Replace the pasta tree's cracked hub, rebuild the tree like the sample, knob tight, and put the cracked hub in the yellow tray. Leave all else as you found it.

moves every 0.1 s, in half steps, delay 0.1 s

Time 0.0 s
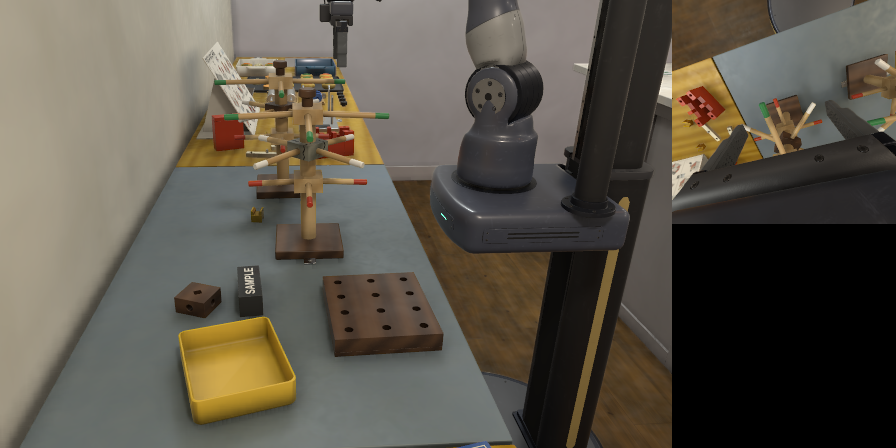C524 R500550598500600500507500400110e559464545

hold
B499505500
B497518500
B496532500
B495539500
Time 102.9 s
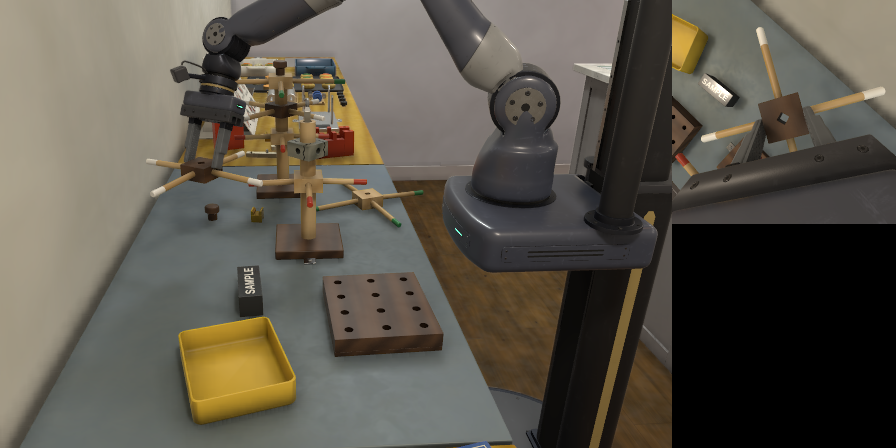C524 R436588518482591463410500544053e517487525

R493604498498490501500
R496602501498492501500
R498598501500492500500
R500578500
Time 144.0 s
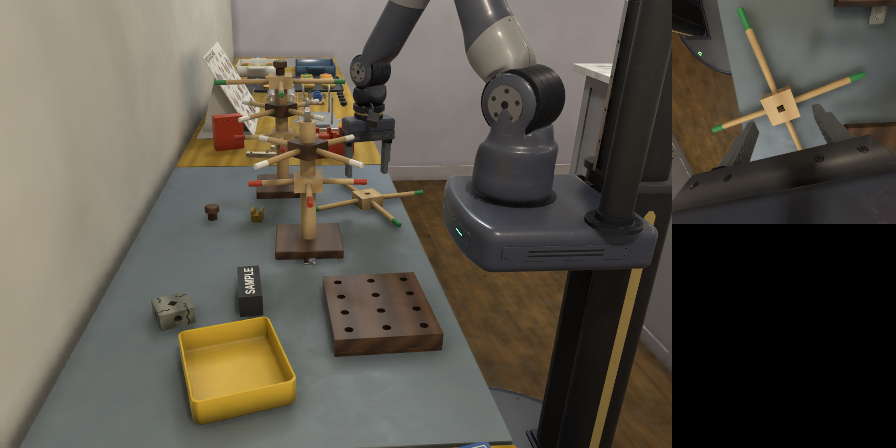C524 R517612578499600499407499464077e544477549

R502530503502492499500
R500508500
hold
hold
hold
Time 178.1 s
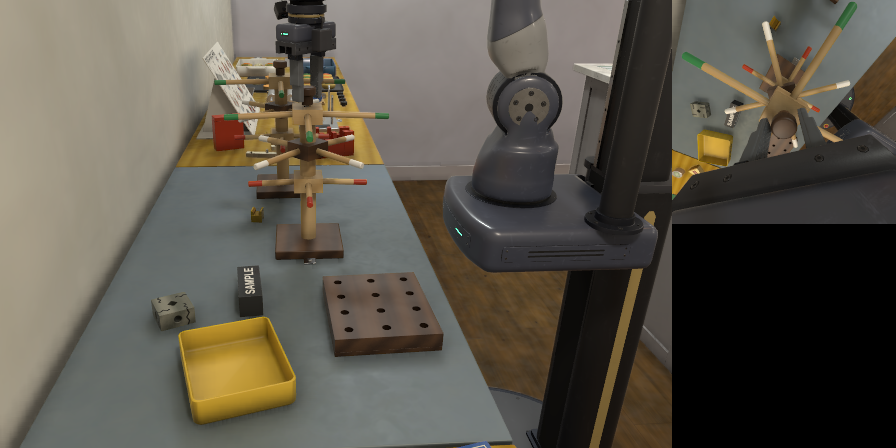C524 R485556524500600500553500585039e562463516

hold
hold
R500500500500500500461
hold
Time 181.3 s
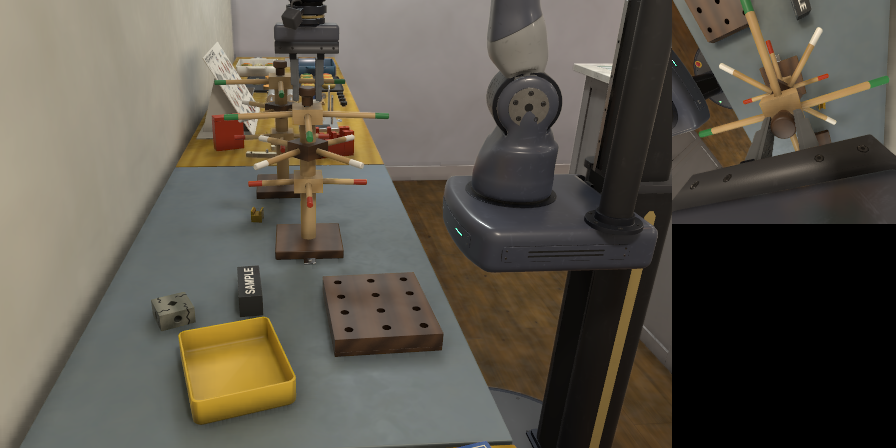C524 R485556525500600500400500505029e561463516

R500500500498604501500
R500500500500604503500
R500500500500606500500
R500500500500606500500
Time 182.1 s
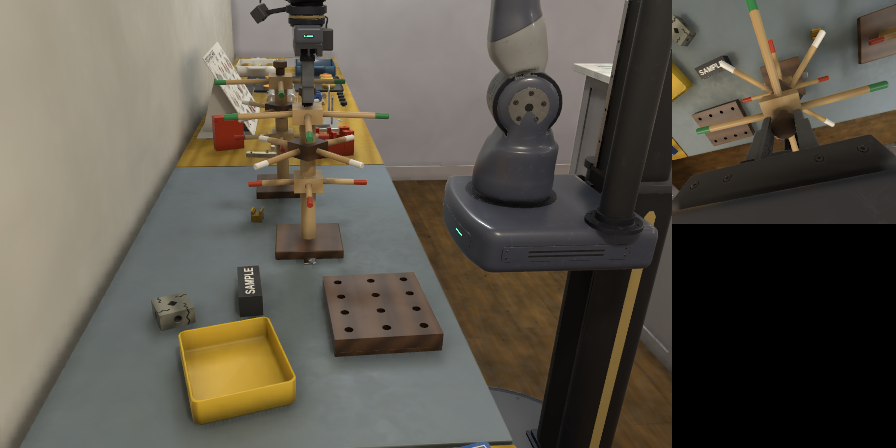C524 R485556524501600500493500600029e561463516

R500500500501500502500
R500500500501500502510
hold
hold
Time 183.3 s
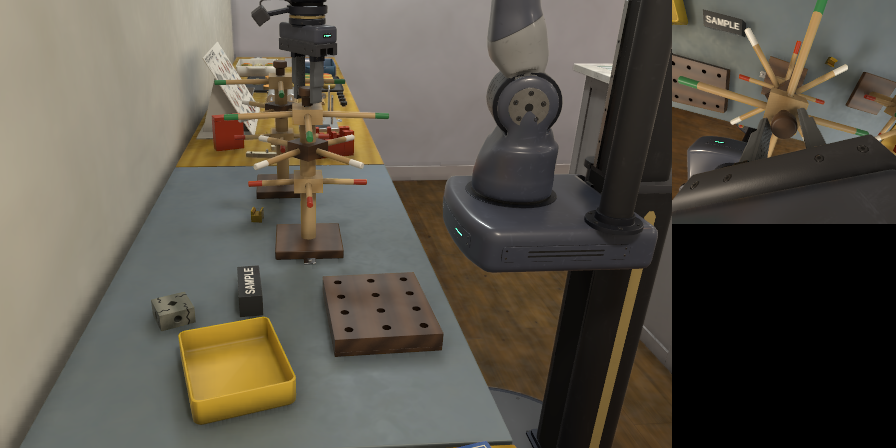C524 R485556524500600500430500571039e562463516

R501500502500394500500
R500500500500394500500
R500500500502394499500
R501500502502394499500
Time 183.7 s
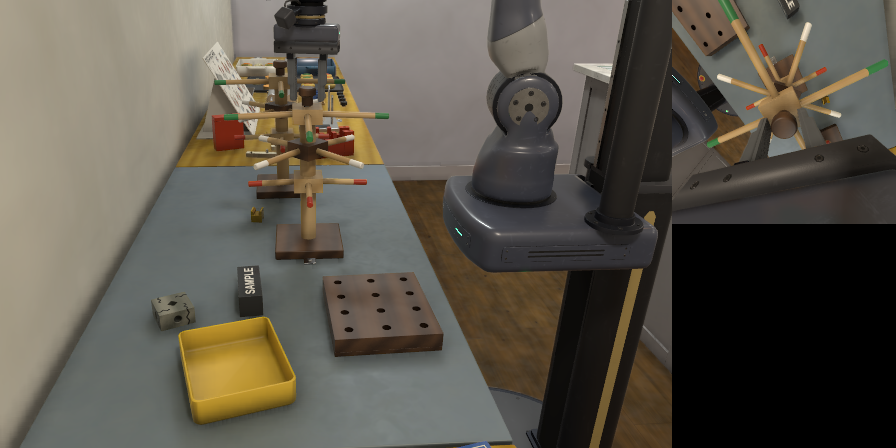C524 R485556524500600500400500500039e562463516

R501498502500394500500
R501498502500394500500
R500500500500394500500
R500500500500394500500
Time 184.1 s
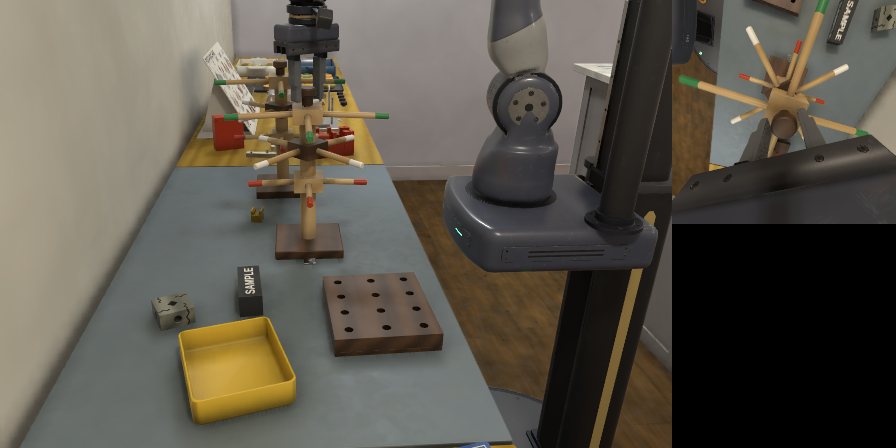C524 R485556525500600500429500429039e562463516

R501500502500394500500
R501498502500396500500
R503498500500396500500
R500500500500394500500
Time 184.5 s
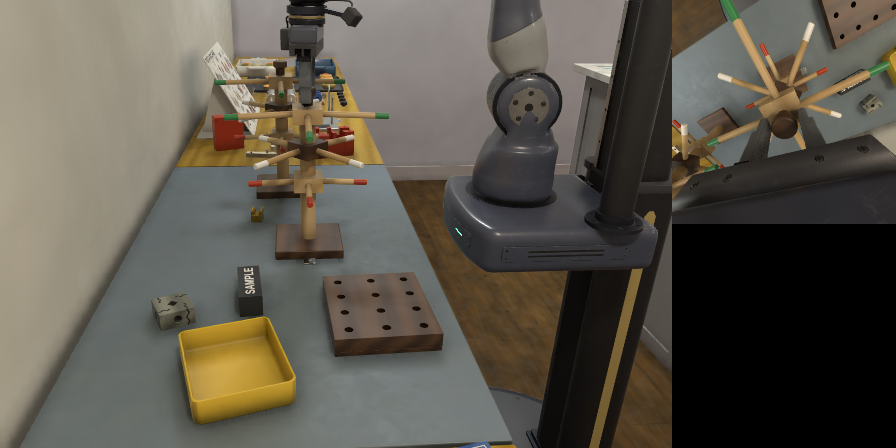C524 R485556524500600500501500400039e562463516

R500500500503394500500
R500500500503396500500
R503498500500394500500
R501500502500394500500
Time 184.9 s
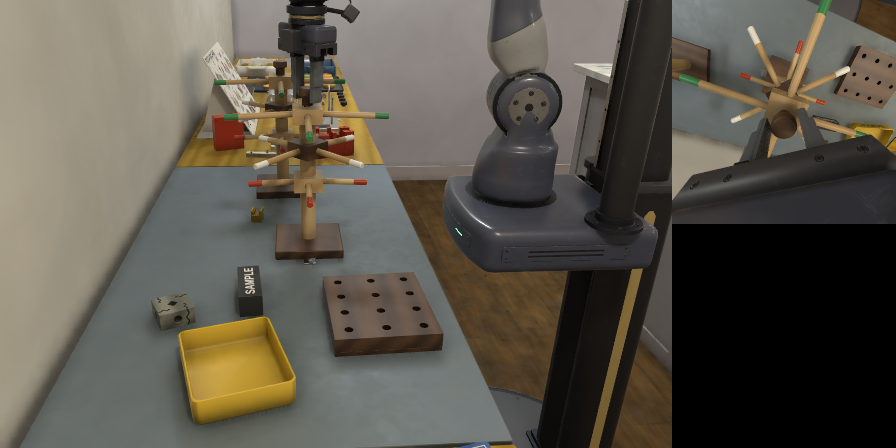C524 R485556524500600500572500430039e562463515

R501500502500394500500
R501500502500394500500
R501498502500396500500
R500498500502396499500
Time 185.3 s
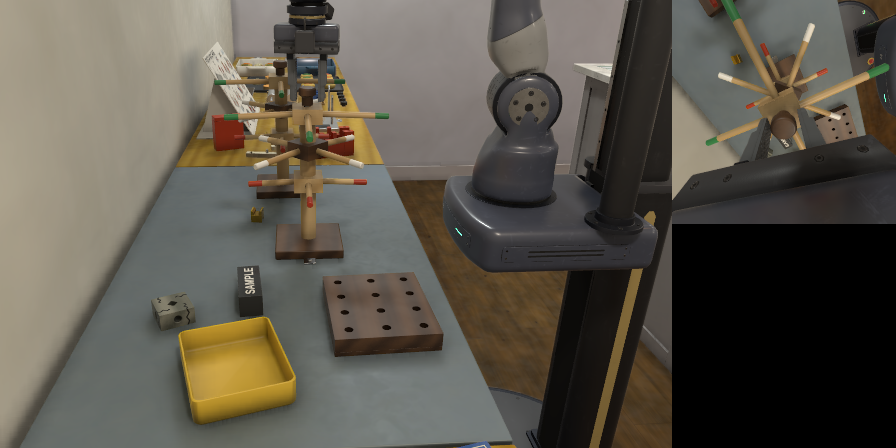C524 R485556524500600500600500503039e562463516

R500500500502394499500
R500500500500394500500
R501500502500394500500
R501500502500402500500
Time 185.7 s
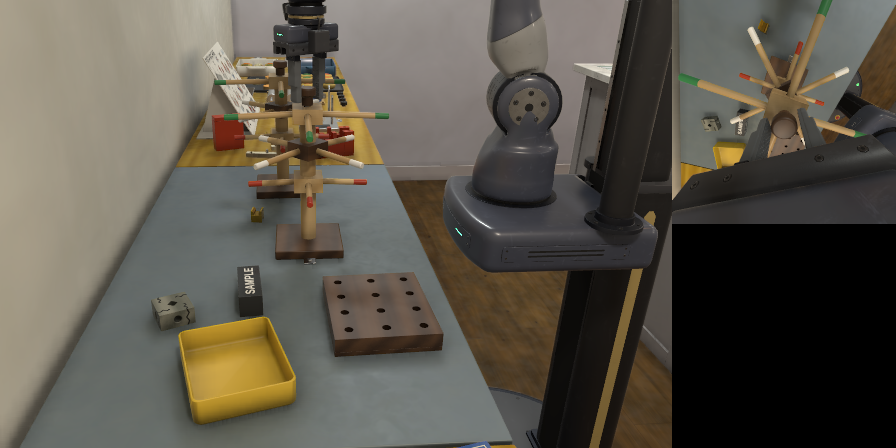C524 R485556524500600500569500572039e561463516

R501500502500438500500
hold
hold
R502498499500500500461
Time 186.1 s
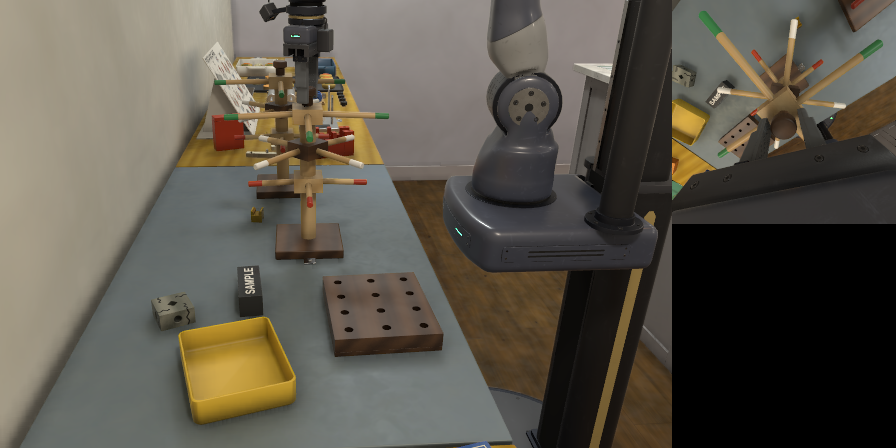C524 R485556525500600500528500596039e561463516

hold
hold
hold
R501500502498508501500
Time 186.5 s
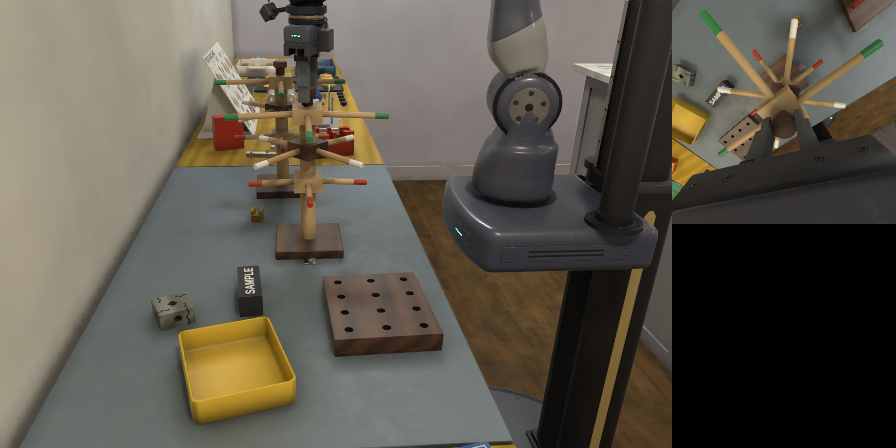C524 R485556524500600500528500596030e561463516

R501500502498544501500
R501500502498584501500
R501500502498602501500
R501500502498604501500
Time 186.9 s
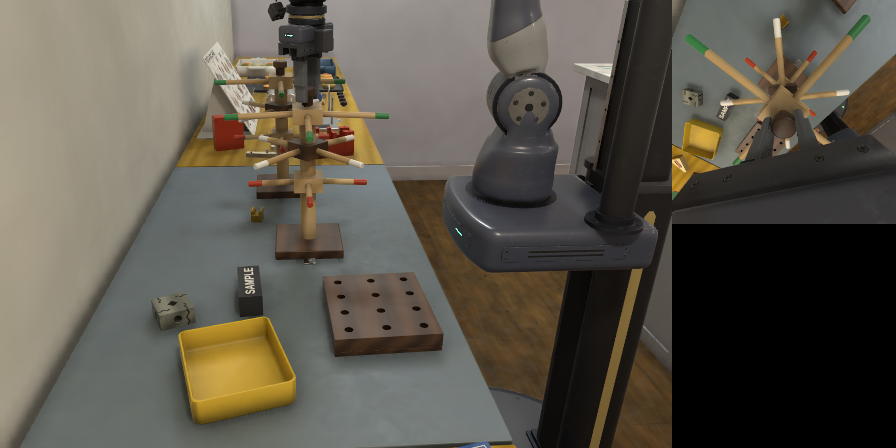C524 R485556524500600500557500582029e561463516

R501500502498606501500
R501500502500606503500
R501500502500606503500
R501500502500604503500
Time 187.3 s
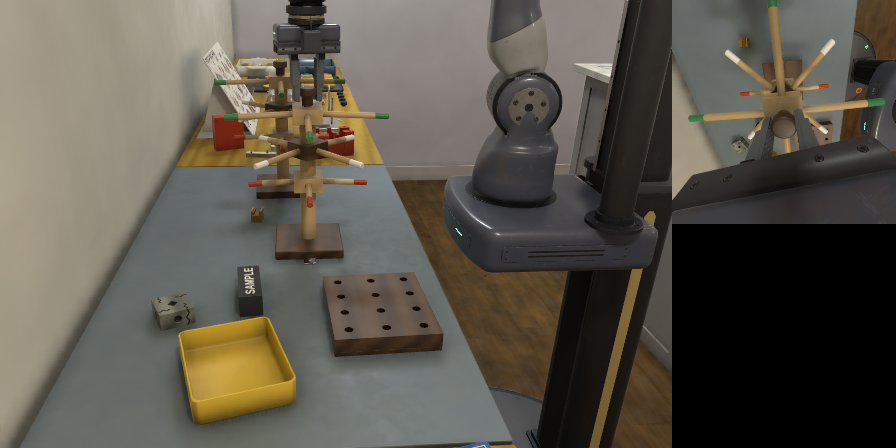C524 R485556524501600500599499517029e561463516

R501500502500606503500
R501500502500606503500
R501500502500604503500
R501500502501604502500
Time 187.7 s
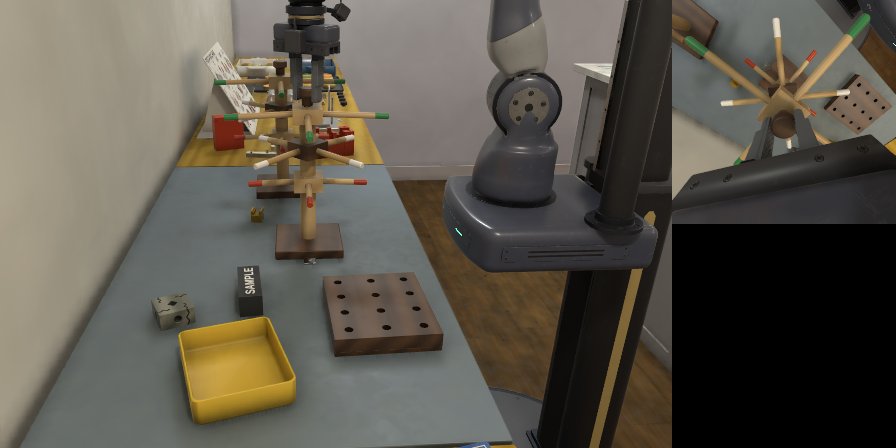C524 R485556524501600500581499442029e561463516

R501500502501606502500
R501500502501606502500
R501500502501604502500
R501500502501604502500
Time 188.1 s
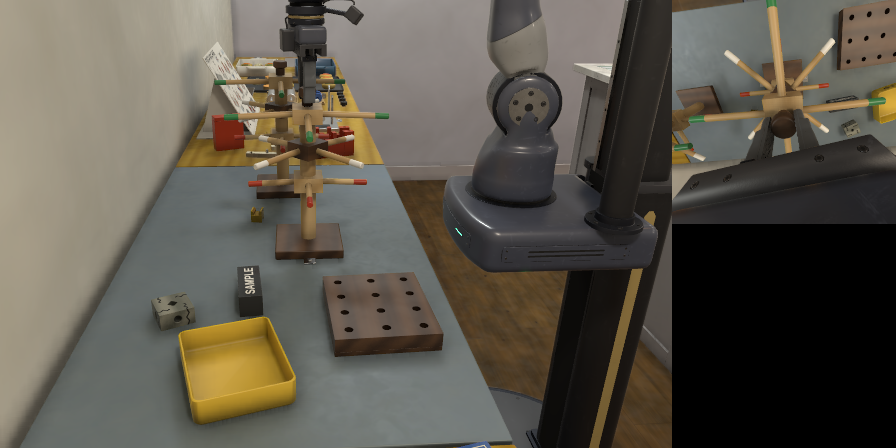C524 R485556524501600500516499401029e561463516

R503500500501606502500
R503500500501604502500
R503500500501606502500
R503500500500604500500
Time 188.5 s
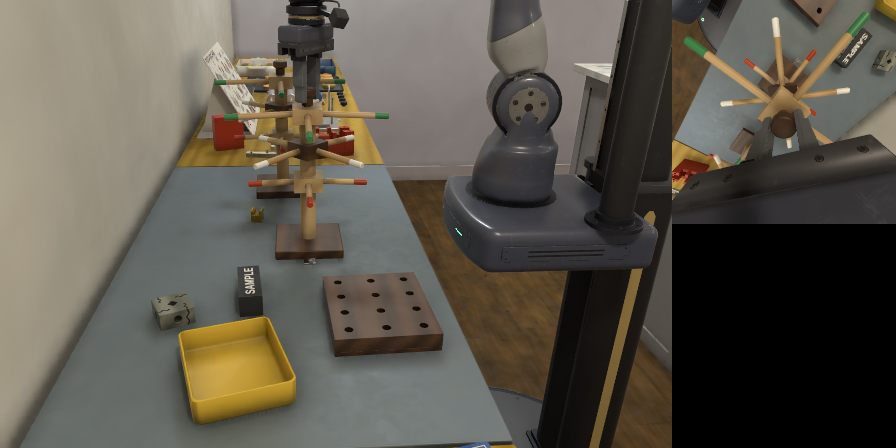C524 R485556524500600500441500419029e561463516

R503500500500606500500
R503500500500606500500
R503500500500606500500
R502500499500606500500
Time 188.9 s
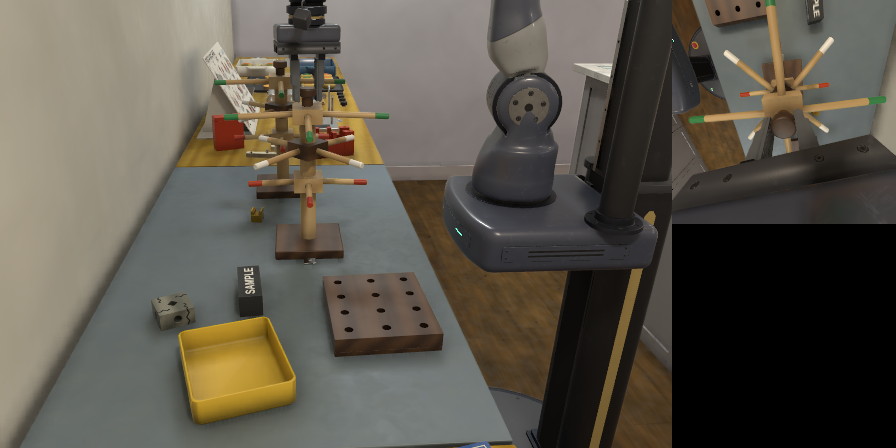C524 R485556524500600500401500485029e561463516

R500500500500606500500
R500500500500606500500
R500500500500604500500
R500500500498604501500
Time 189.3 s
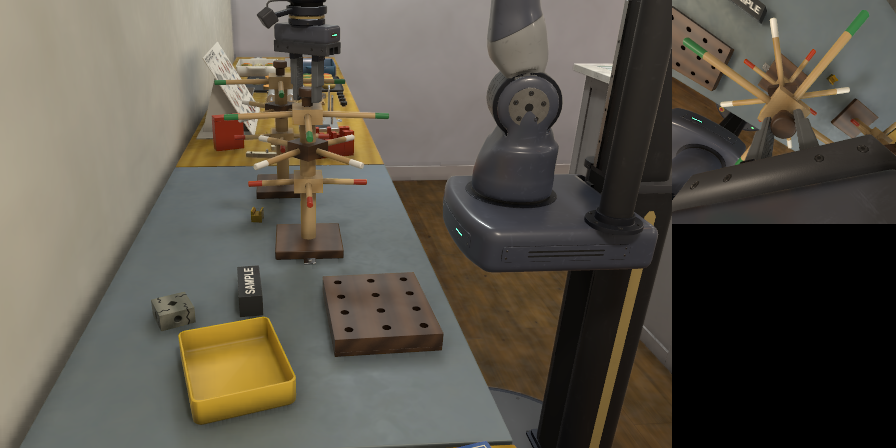C524 R485556524500600500420500560029e561463516

R500500500498604501500
R500500500498600501500
R500500500498562501500
hold
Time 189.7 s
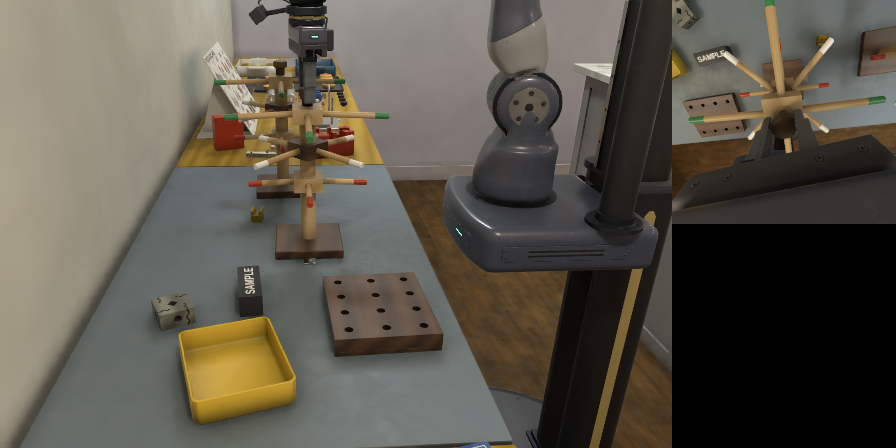C524 R485556524500600500484500599029e561463516

hold
hold
R500500500500500500510
hold
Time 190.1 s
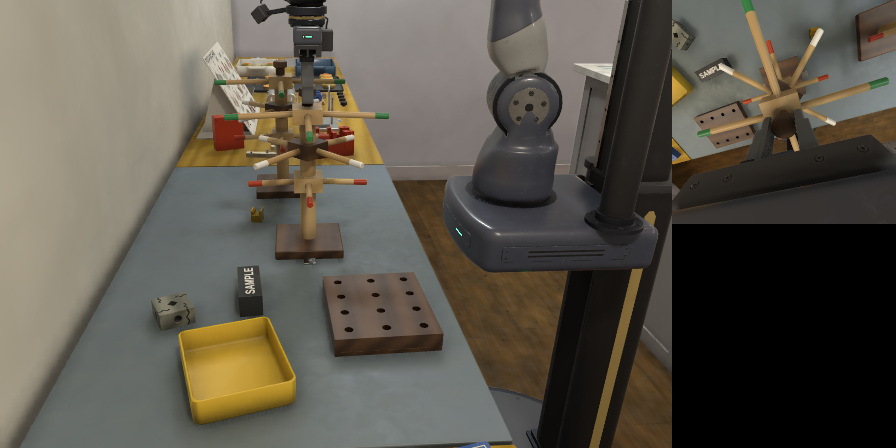C524 R485556524500600500494500600029e561463516

hold
hold
R501498502498476501500
R501498502500434500500
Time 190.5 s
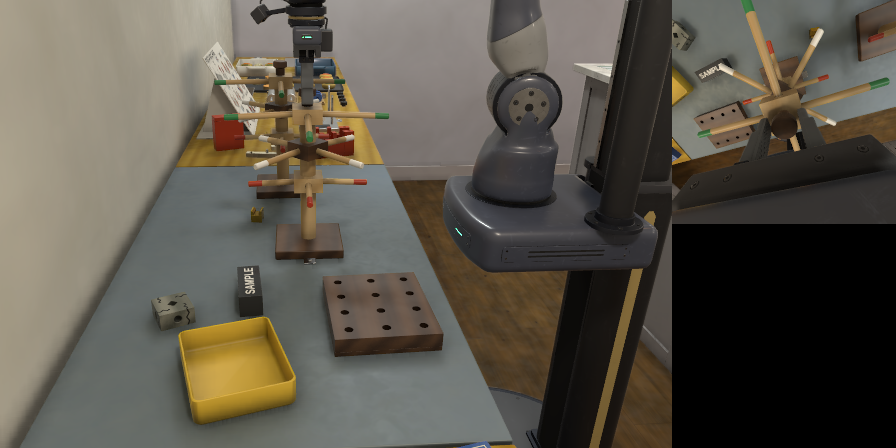C524 R485556524500600500492500600039e561463516

R501500502500406500500
R500500500500396500500
R501500502500394500500
R501500502500394500500
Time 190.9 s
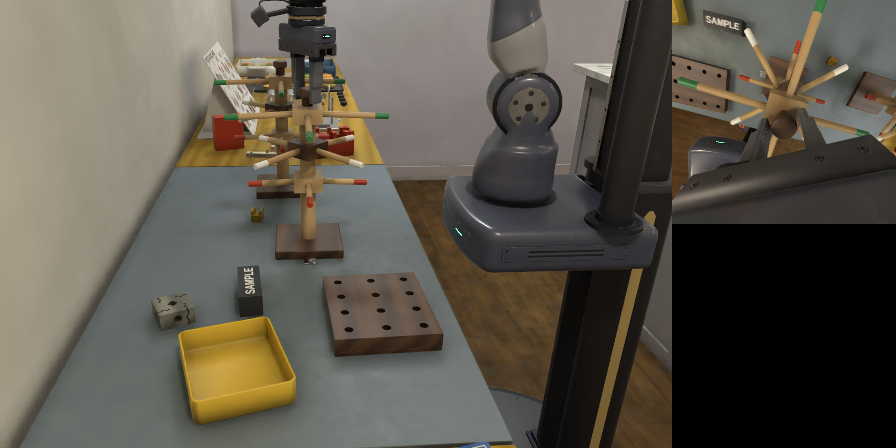C524 R485556524500600500430500572039e561463516

R501500502500394500500
R500498500500396500500
R502498499500396500500
R502500499500394500500
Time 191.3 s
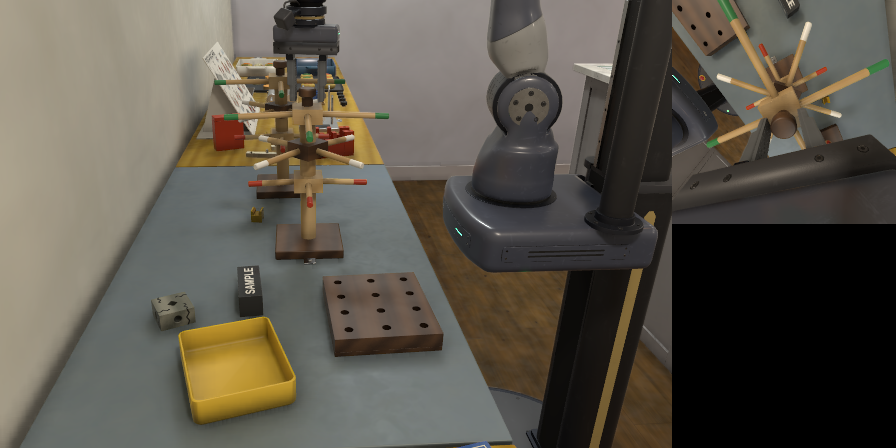C524 R485556524500600500400500501039e561463516

R501500502500394500500
R501500502500394500500
R501500502500394500500
R500498500500394500500
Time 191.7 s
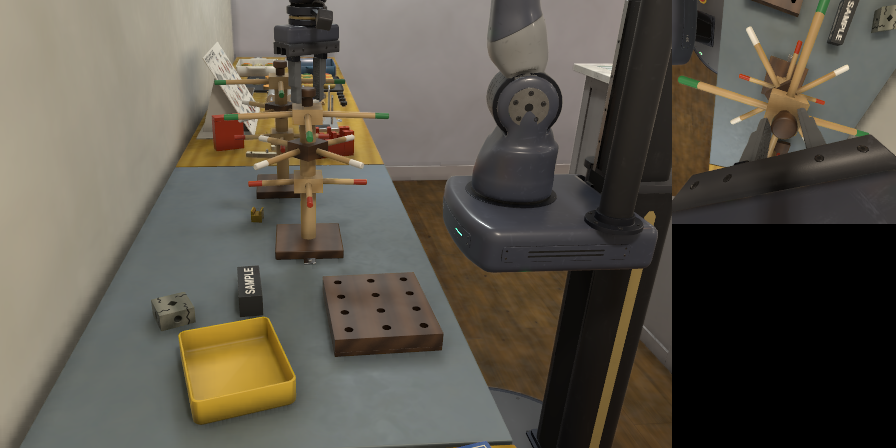C524 R485556524500600500429500429039e561463516

R500498500500394500500
R501500502501394502500
R501500502501394502500
R501498502502396499500
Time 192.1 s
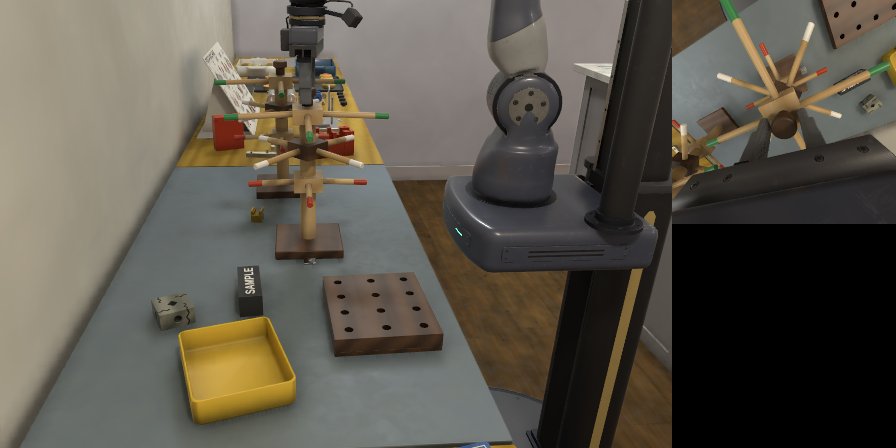C524 R485556524500600500501500400039e562463516

R500500500502396499500
R500500500500394500500
R501500502500394500500
R501498502500396500500
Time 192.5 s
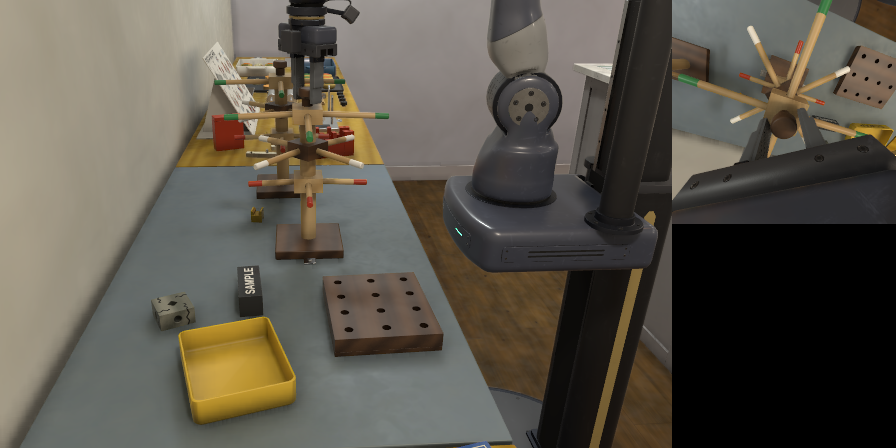C524 R485556524500600500572500430039e561463516

R501500502500394500500
R500500500500396500500
R500500500500394500500
R502498499501394502500
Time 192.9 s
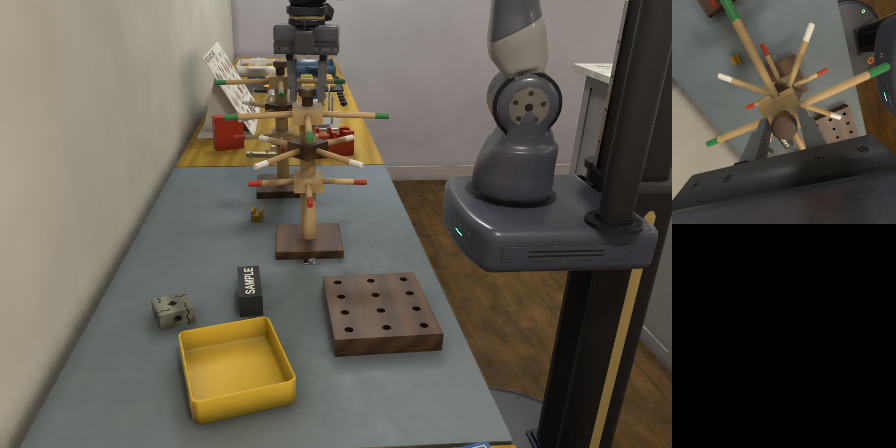C524 R485556524500600500600500502039e561463516

R503498500501394502500
R501500502502394499500
R501500502502396499500
R500500500500396500500
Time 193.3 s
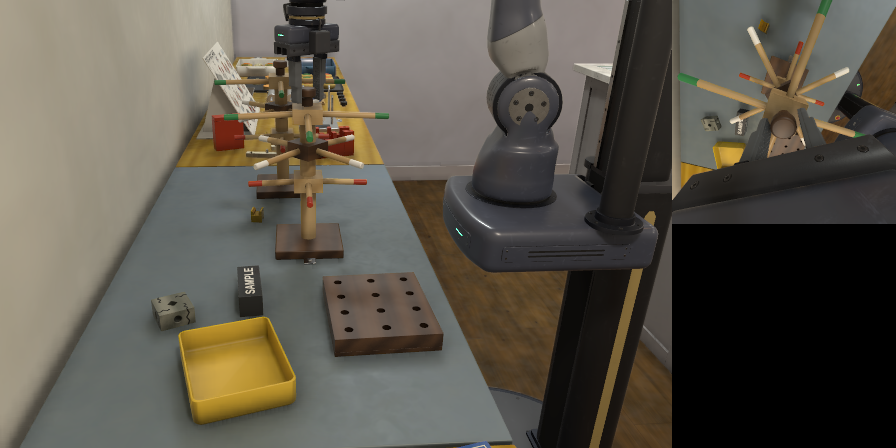C524 R485556524500600500569500573039e561463516

R501498502500420500500
R501500502500458500500
hold
hold
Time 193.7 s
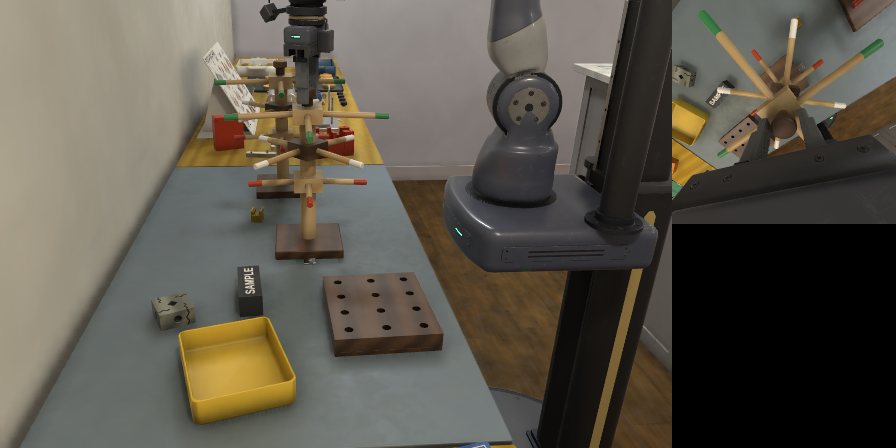C524 R485556524500600500528500596039e561463516

R500498500500502500493
hold
R501500502500500500493
R501500502500500500493
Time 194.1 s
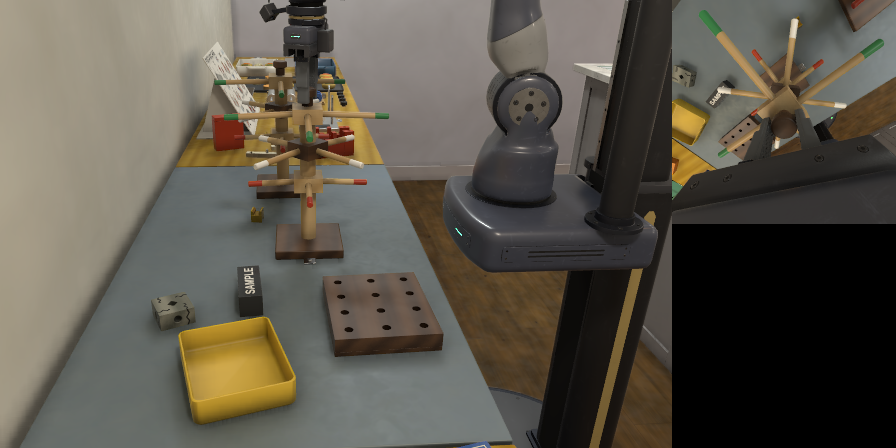C524 R485556524500600500528500596031e561463516

hold
hold
R501500502500524500493
R501500502498566501504
R501500502498594501500
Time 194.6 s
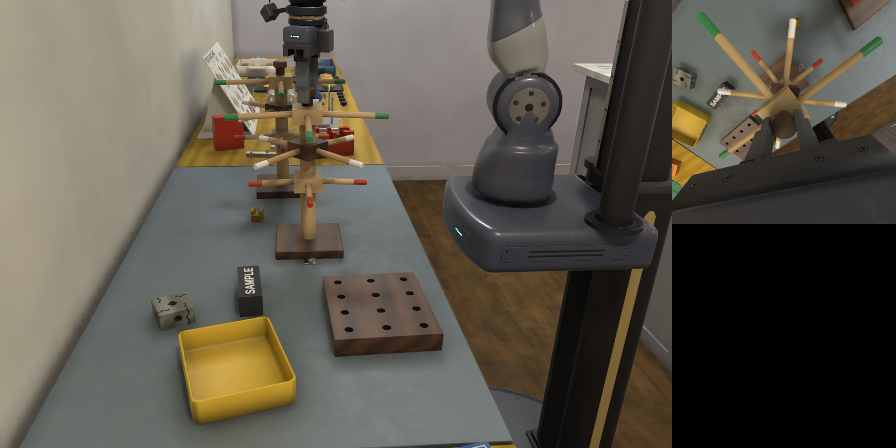C524 R485556524500600500535500594030e561463516

R501500502498602501500
R501500502498606501500
R501500502498606501500
R501500502498604501500
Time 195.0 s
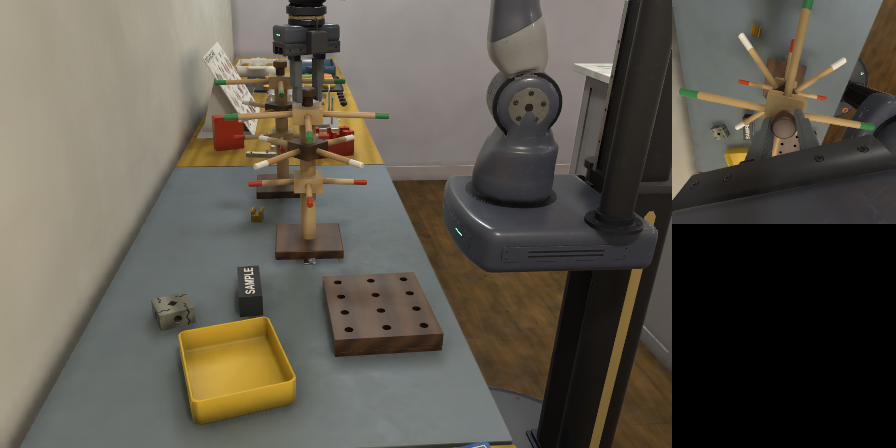C524 R485556524501600500589499545030e561463516

R501500502500606503500
R501500502500606503500
R501500502500606503500
R501500502500606503500
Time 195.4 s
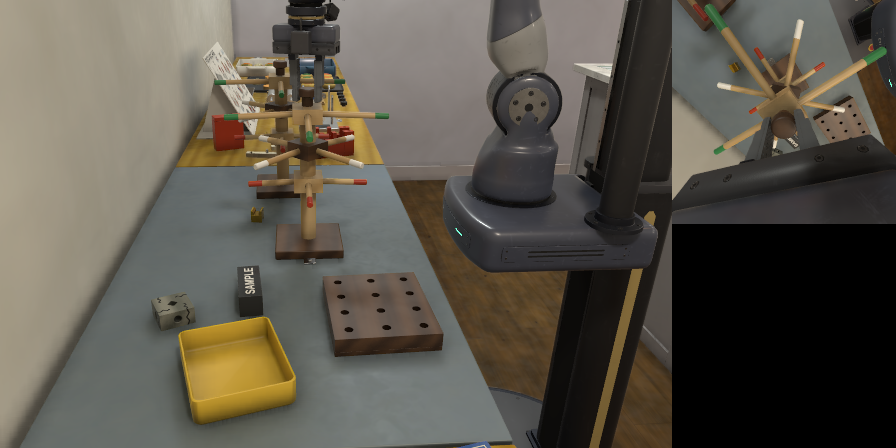C524 R485556524501600500595499469030e561463516

R501500502500606503500
R501500502501606502500
R501500502501606502500
R501500502501604502500
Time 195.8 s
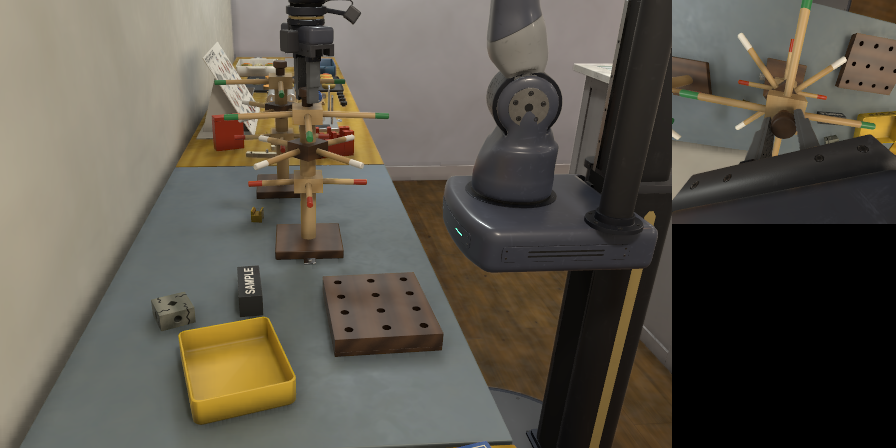C524 R485556524501600500544499410030e561463516

R501500502501606502500
R501500502501606502500
R501500502501604502500
R501500502500604500500
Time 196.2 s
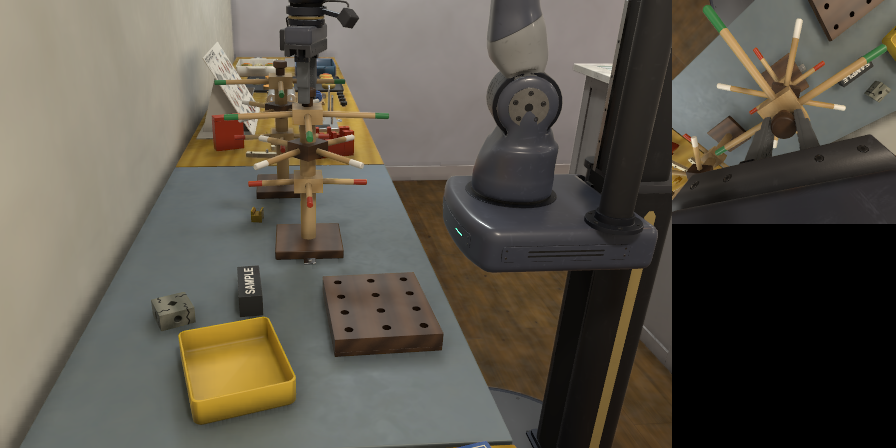C524 R485556524500600500467500406030e561463516

R501500502500606500500
R501500502500604500500
R501500502500604500500
R501500502500604500500
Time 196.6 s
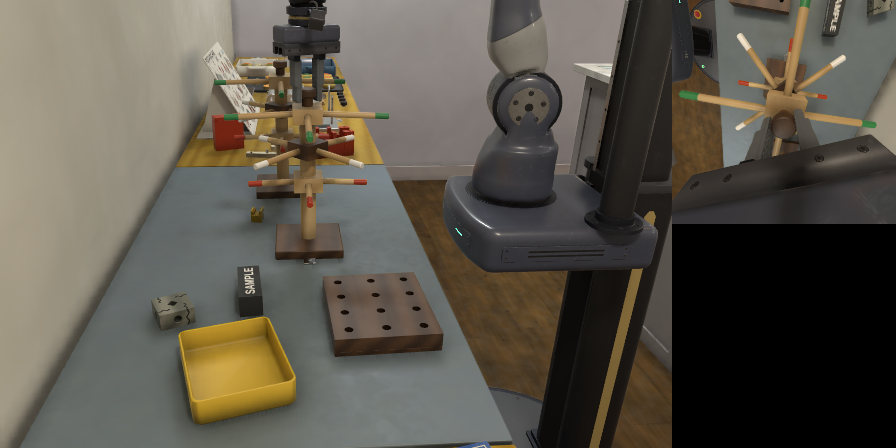C524 R485556524500600500410500457030e561463516

R501500502500606500500
R501500502500606500500
R501500502500606500500
R500500500500604500500
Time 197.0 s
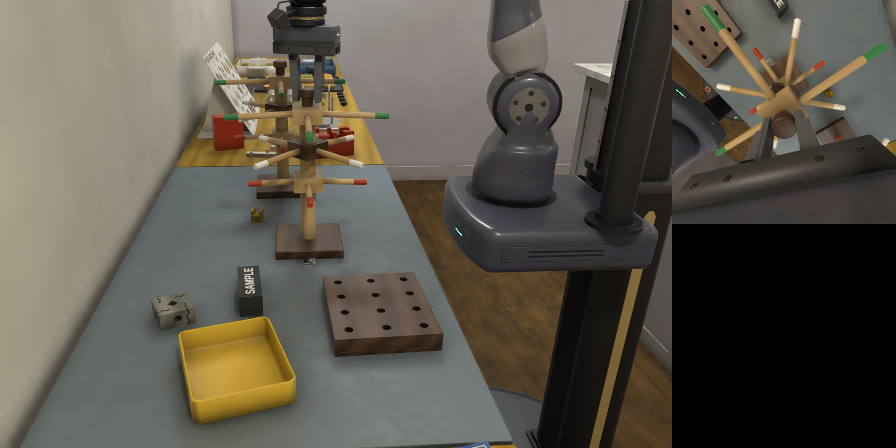C524 R485556524500600500406500534030e561463516

R500500500500604500500
R500500500498606501500
R501500502498606501500
R501500502500582500500
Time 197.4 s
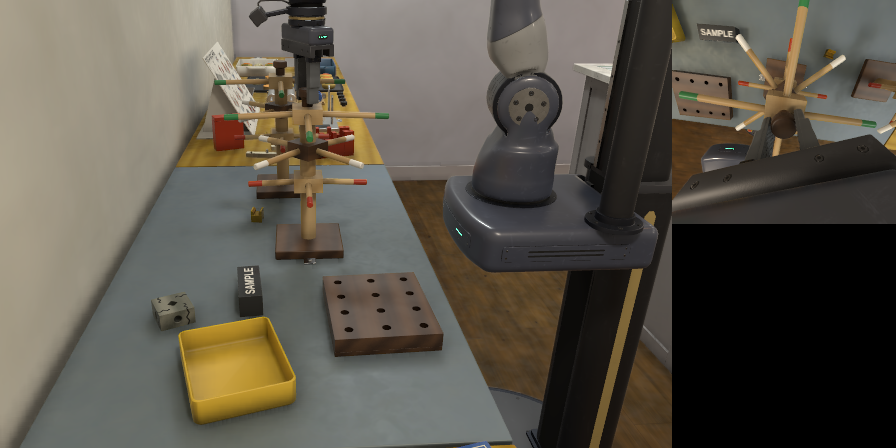C524 R485557524500600500458500591030e561463516

R501500502500540500500
hold
hold
R501500502500500500510
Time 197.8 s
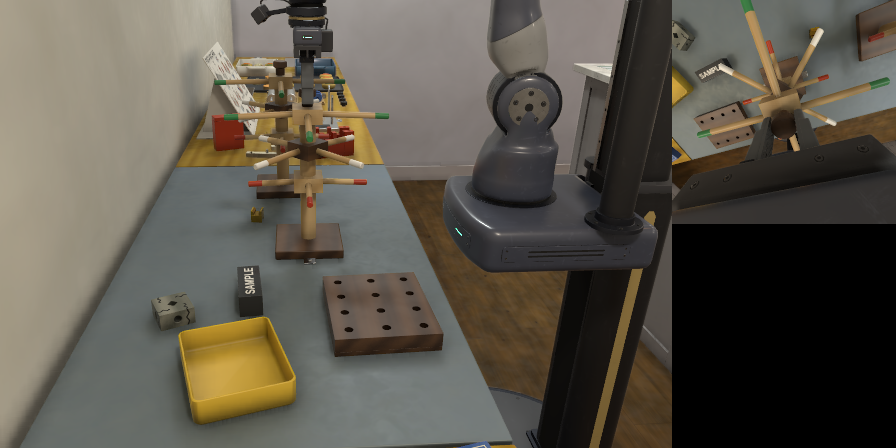C524 R485557524500600500494500600030e561463516

hold
hold
hold
R500500500500492500500
